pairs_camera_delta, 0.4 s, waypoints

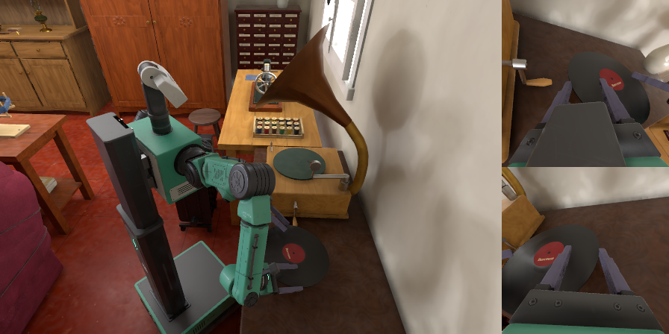R 142 349 886, 82 19 55, 16 84 -52, 55. L 126 217 1049, 72 69 -10, -26 13 -96, 55. Camera 1657, 0 -79 -62

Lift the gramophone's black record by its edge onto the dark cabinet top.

R: position x=+0 y=+28 z=+25 rotation rx=+0.5 ry=-0.3 rz=-0.3 grip=-1 | L: position x=+0 y=+30 z=+20 rotation rx=-0.5 ry=+0.5 rz=+0.2 grip=-1
